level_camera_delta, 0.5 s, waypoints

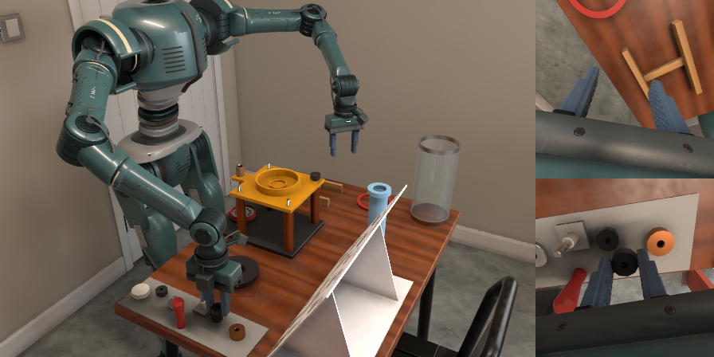R -135 754 817, 1 100 0, 89 -1 -45, 29. L 212 667 1402, 0 100 0, -96 1 -29, 58. Base. Camera 818, -2 47 88, 100 4 0

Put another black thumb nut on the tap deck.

R560427598500400501487 L500500500
